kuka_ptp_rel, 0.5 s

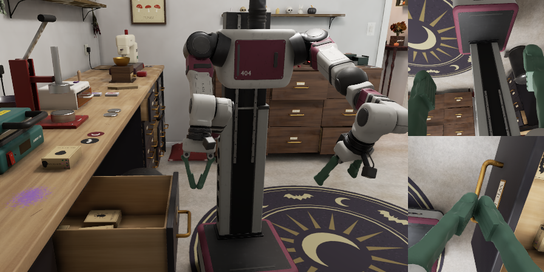R joints 20 1 109 -6 -111 7, 464 -261 174, 30 -10 -95, -8 -99 8, 0. L joints 68 11 17 -158 110 -161, 495 119 191, -45 -9 -89, 24 -97 -2, 100. Torso joints 680. Camera 1283 -345 578, -94 12 -31, 13 99 0

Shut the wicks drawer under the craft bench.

R: PTP_REL {A1 6.15, A2 -5.65, A3 -35.50, A4 -12.63, A5 11.30, A6 6.40}
R: GRIP(0.1)
L: PTP_REL {A1 0.14, A2 0.05, A3 -0.40, A4 0.00, A5 -0.22, A6 -0.17}
